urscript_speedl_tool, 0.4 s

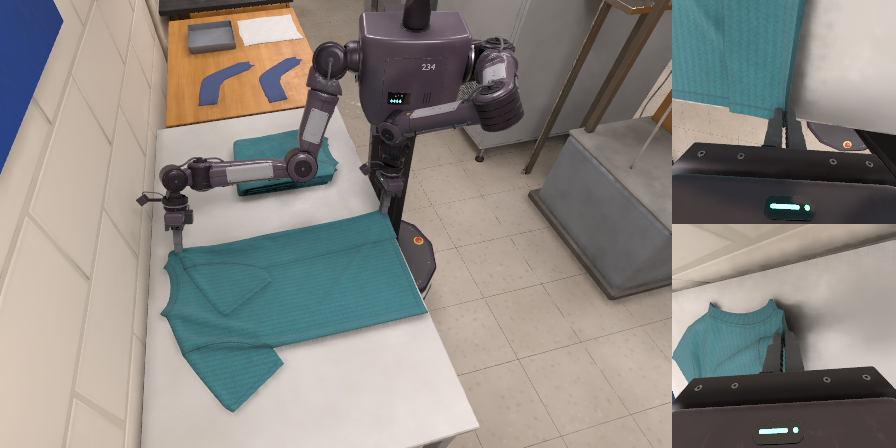R -468 946 713, -7 86 -50, -22 47 85, 3. L 144 947 864, -11 96 -27, -24 24 94, 4. Base. Camera 987, -1 76 65, 100 1 0

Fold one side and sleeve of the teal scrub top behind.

speedl(in_tool([0.002, 0.022, 0.014, 0.05, -0.01, 0.01]), a=5) # right
rq_move(246) # right
speedl(in_tool([-0.003, 0.018, 0.016, 0.03, 0.00, 0.01]), a=5) # left
rq_move(244) # left
set_base([0.000, 0.000, 0.000])
